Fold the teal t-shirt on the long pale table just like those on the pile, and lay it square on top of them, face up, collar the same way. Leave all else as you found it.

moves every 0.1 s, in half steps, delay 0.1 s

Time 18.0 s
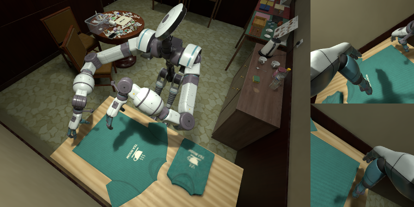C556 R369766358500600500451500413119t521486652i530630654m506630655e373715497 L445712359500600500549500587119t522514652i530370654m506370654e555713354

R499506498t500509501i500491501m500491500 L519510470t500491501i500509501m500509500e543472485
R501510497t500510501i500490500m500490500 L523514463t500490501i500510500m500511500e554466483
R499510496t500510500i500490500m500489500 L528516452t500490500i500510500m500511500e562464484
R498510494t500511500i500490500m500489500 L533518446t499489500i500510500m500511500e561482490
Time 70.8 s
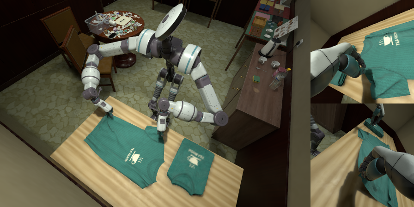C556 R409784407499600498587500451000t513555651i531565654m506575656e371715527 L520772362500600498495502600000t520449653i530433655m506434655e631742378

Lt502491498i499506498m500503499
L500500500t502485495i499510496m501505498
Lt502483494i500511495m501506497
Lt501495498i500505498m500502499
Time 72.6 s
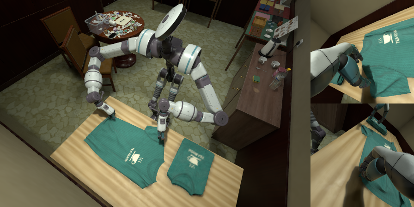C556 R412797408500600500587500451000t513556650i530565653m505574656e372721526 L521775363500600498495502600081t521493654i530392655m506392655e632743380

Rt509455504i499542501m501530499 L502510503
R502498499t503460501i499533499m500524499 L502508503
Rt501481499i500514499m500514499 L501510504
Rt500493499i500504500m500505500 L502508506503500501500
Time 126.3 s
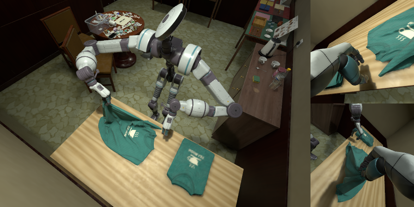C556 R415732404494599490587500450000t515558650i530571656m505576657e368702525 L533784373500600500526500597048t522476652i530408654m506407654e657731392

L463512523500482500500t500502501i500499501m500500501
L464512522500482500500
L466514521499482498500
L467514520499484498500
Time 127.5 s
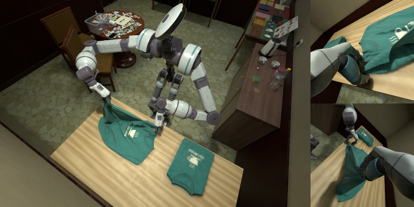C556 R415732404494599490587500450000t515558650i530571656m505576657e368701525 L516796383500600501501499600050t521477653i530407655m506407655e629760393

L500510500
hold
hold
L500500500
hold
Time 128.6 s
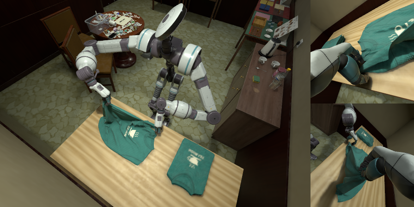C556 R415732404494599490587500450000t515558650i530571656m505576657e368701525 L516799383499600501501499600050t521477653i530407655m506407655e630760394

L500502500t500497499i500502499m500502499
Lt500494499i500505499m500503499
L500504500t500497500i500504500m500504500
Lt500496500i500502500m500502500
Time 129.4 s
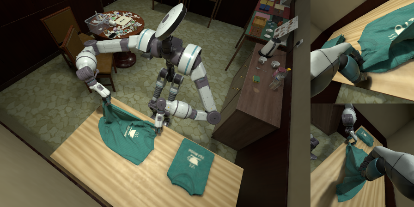C556 R415732404494599490587500450000t515558650i530571656m505576657e368701525 L516799383499600501501499600028t522463651i530417653m506414653e630761394

Lt499513503i500493502m500497502
R500500500 Lt498521505m500495502
Lt498522504
Lt499510501i501495501
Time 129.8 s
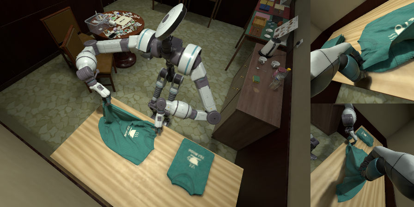C556 R415732404494599490587500450000t515558650i530571656m505576657e368701525 L516799383499600501501499600027t522464652i529418654m506415654e630761394

Lt499506500
Lt500503500
Lt500501500
hold
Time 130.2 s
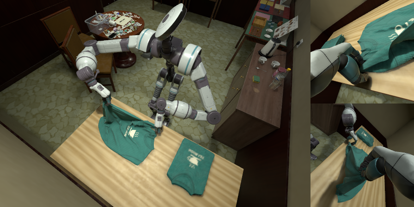C556 R415732404494599490587500450000t515558650i530571656m505576657e368702525 L516799383499600501501499600040t521474653i530414654m506414654e630761394

Lt500499500
Lt501497500i500501500m500501500
Lt501491498i500504499m500503499
Lt501486498i500508499m500504499
Lt501484497i500510498m500505499
L500502500t502481495i499513497m500507498
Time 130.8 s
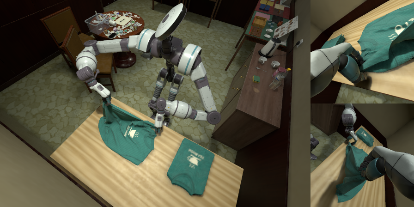C556 R415732404494599490587500450000t515558650i530571656m505576657e368702525 L516799383499600501501499600025t522464652i530419654m506417654e630761394

Lt501488497m500506499
L500502500t500496499i500504499
Lt499505502i500498501m500501501
L500502500t499508503i500495502m500499501
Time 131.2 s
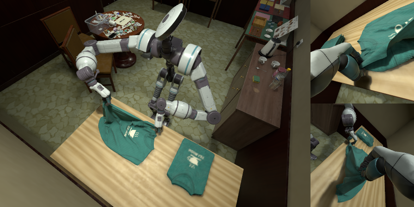C556 R415732404494599490587500450000t515558650i530571656m505576657e368702525 L516800383499600501501499600005t523452649i529429651m506423652e630761394

L500502500t499508503i500495502m500499501
L500504500t499506502
Lm500500501
Li500498501
L501504502t499504502i500496502
L499502503t500503501i500497501
Lt500495499i500501499m500502499
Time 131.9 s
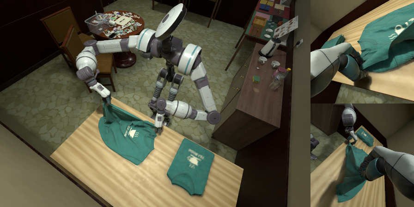C556 R415732404494599490587500450000t515558650i530571656m505576657e368702525 L516799383499600500501500600015t522459652i529425654m506423654e630761394

L500504500t501489497i500506498m500505498
Lt501486496i500508498
Lt502480493i500513496m500507498
Lt502483493
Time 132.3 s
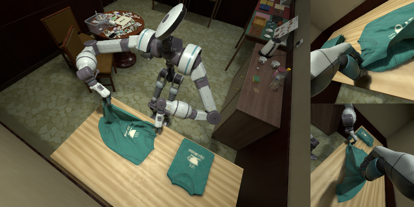C556 R415732404494599490587500450000t515558650i530571656m505576657e368702525 L516800383499600501501499600002t522450650i529429652m506426653e630761394

Lt501486495i500509497
Lt501489496i500508498
Lt501492497i500506498m500503499
Lt500495499i500504499m500502500
Lt500498500i500502500m500501500
hold
Lt500492497i500506498m501504499
Lt501489497i500507498
Lt502480492i499513495m501507497
Lt502475489i499516493m500509496
Lt503470486i499520491m500511495
Lt504469485i500521491m500511495
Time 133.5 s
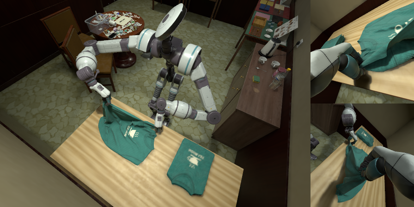C556 R415732404494599490587500450000t515558650i530571656m505576657e368702525 L516800383499600500501500600000t522450651i529430653m506429653e630761394

hold
Lt504469485i500522491m501511495
hold
Lt503468485m501511495
Li499523490
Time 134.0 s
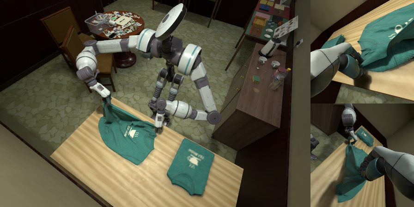C556 R415732404494599490587500450000t515558650i530571656m505576657e368702525 L516800383499600500501500600000t523450651i530430654m506430653e631761394

Lm501512495
hold
Lt503468484i492519491
Lt505468485i491515493
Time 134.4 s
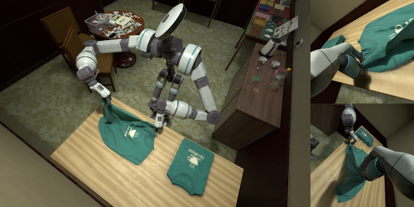C556 R415732404494599490587500450000t515558650i530571656m505576657e368702525 L516800383499600500501500600000t521448651i538436652m507430654e631761394

Lm500513495
Li493517492m500513494
Li495520491m500514494
Li497521490
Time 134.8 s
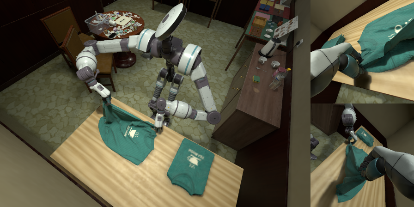C556 R415732404494599490587500450000t515558650i530571656m505576657e368702525 L516800383499600500501500600000t517447651i531433653m506430654e630761394

R499500503 L503502505503500498500t510468485i500522490
R503502505 L506502508505502497500
R505502507 L507500510505504497500
R505502507 L507498510505504497500t511467484i502523489m502515493
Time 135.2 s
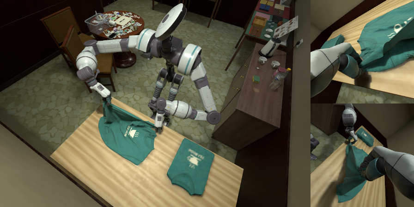C556 R416733405494599490587500450000t515558650i530571656m505576657e368702525 L517799384501600502502498600000t515447651i527432654m505430654e630761394

R505502507 L507498510508502497500
R505504507502498499500 L508498509508502497500
R506504505 L508498509507502495500
R506504505 L508496509507504495500i497522490
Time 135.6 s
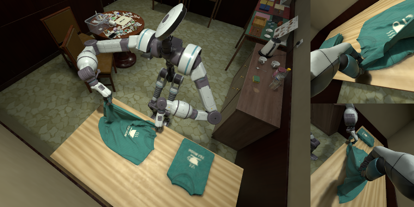C556 R417733406494599491587500451000t515558650i530571656m505576657e368702526 L518799386503600506504494600000t517447651i532434653m506429655e631760394

R506502505 L507496510507504495500
R507502507 L508498512507504495500
R508504509 L508498512507502495500
R508506509 L510498510508502497500m501517492
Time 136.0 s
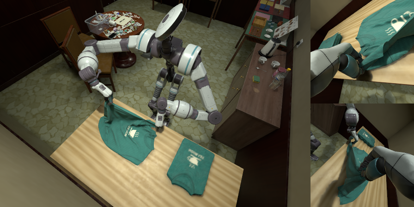C556 R418734407495599491587500451000t515558650i530571656m505576657e368702527 L520799387506599510507490599000t518447651i533435653m506428655e632759393

R507504507 L511498509508504497500
R508504509 L514500510508504497500
R510502508 L516500509508504497500
R498498501 L498500501498500501500
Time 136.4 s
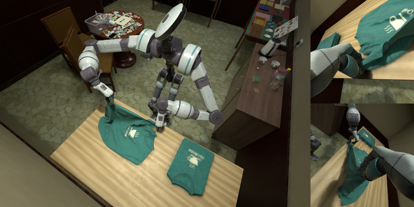C556 R420735408495599491587500451000t515558650i530571656m505576657e368702528 L521798388508599514510485598000t517447651i533435653m507427656e633757393

hold
hold
hold
L502500503502498499500
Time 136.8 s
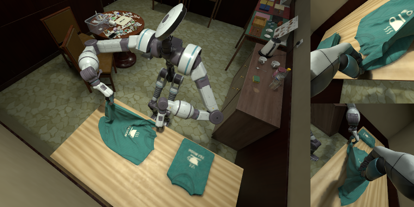C556 R419735408495599491587500451000t516558650i530571656m505576657e368702528 L521798388507599512510487599000t517447651i533436653m507428656e633758393

hold
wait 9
R501498502 L503500505
R505500504 L506498505503500498500
R506502505 L509498506
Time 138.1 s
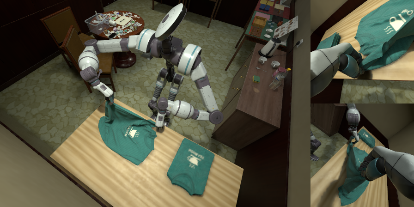C556 R419735408495599491587500451000t516558650i530571656m505576657e368702528 L521798388507599513510486599000t517447651i533436653m507427656e633758393

R506502505 L512498507505502497500
R506500505 L513500508506502498500
R507500507 L513500508506502498500
R507502507 L514500510507500495500
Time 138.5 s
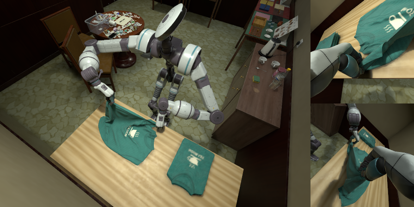C556 R420736408495599491587500451000t516558650i530571656m505576657e368702528 L522798388508598515511484598000t517447651i533436653m507427656e635756393

R507502507 L517500510507500495500
R507500507 L517500510507500495500
R509500506 L518502512507500495500
R509500506 L519502514507500495500
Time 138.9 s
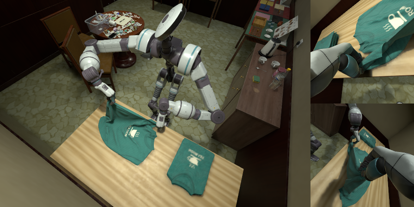C556 R422736409495599491587500451000t516558650i530571656m505576657e368702529 L523798389510598518513481597000t517446651i533436653m508425657e636755393

R509500506 L519504514507500495500
R507500507 L519504514508500494500
R501498502 L501498502500500500500
R500496500
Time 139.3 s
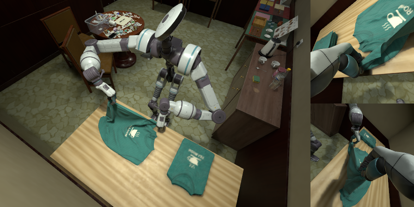C556 R423737410495599491587500451000t516558650i530571656m505576657e368702529 L524797389511597520515478596000t516444650i533436653m508423657e637754392

hold
hold
hold
hold
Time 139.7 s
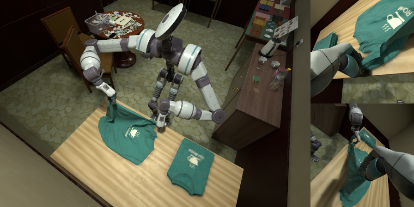C556 R423737410495599491587500451000t516558650i530571656m505576657e368702529 L524797389510598519516480597000t515444650i533436653m508424657e637754393

hold
hold
hold
hold
hold
hold
hold
hold
R499498503
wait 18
L504502502497498499500
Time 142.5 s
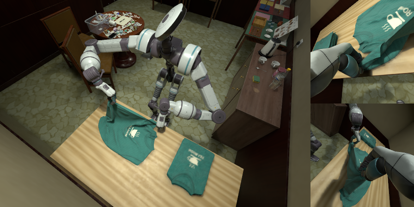C556 R423737410495599491587500451000t516558650i530571656m505576657e368702529 L524797389510598519515480597000t515444650i533436653m508424657e637754393

L503502498496496501500
L503502493492496503500
L500500490491494504500
L499502488491494504500
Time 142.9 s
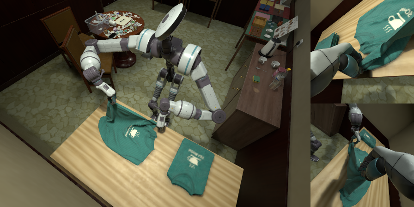C556 R423737410495599491587500451000t516558650i530571656m505576657e368702529 L524797387508598515515484598000t515444650i533436653m507426657e637754393

L498502487491496504500
L498502487491496504500
L498502489492498503500
hold
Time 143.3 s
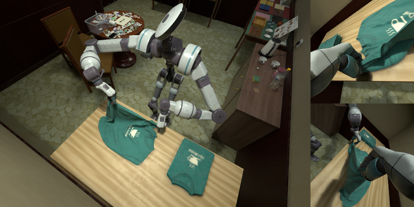C556 R423737410495599491587500451000t516558650i530571656m505576657e368702529 L523797385505599509512490599000t515444650i533436653m507426657e638755394

hold
L502500499498498501500
hold
hold
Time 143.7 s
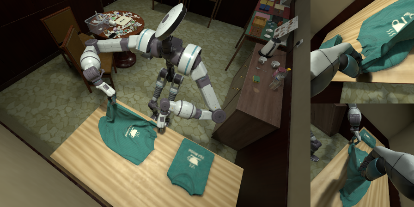C556 R423737410495599491587500451000t516558650i530571656m505576657e368702529 L523798384505600508511491599000t515444650i533436653m507426657e638755394

hold
L500498500
L500496500
L501492497
L501492497
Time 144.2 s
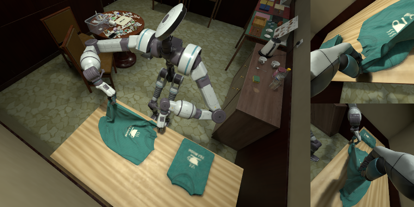C556 R423737410495599491587500451000t516558650i530571656m505576657e368702529 L523797384505600508511492599000t515444650i533436653m507426657e638755394

L501490497
L500490500
L500488500
L500490500
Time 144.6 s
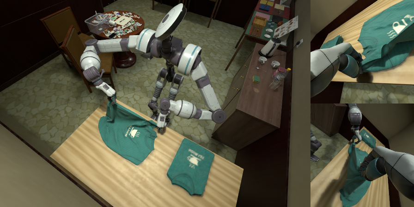C556 R423737410495599491587500451000t516558650i530571656m505576657e368702529 L523795384504600508511492599000t515444650i533436653m507426657e638755394

L502488499
L502488499
L502486499
L500486500
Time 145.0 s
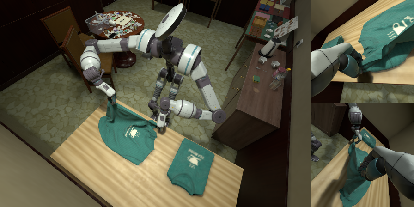C556 R423737410495599491587500451000t516558650i530571656m505576657e368702529 L523794384504600508511491599000t515444650i533437653m507426657e638754393

L500484500e498492489
L500482500
L501480497m500520490
L502480499
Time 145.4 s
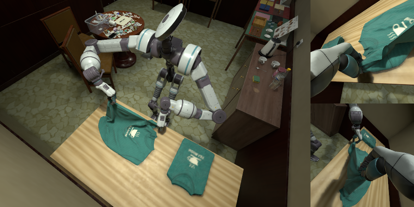C556 R423737410495599491587500451000t516558650i530571656m505576657e368702529 L523792384504600508511491599000t515444650i533437653m507426657e637753392

L500478500t510469485
L500478500
L499476498497502499500
L500478500i496519490m500521489
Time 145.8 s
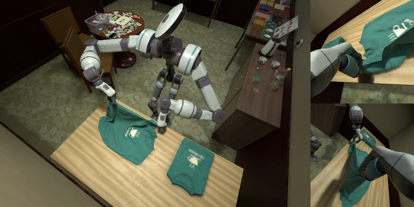C556 R423737410495599491587500451000t516558650i530571656m505576657e368702529 L523791383504600508511491599000t515444651i533437653m507426658e637753392

L500466500
L500464500t511469484
L499466498i498520490
L498474501m502520490
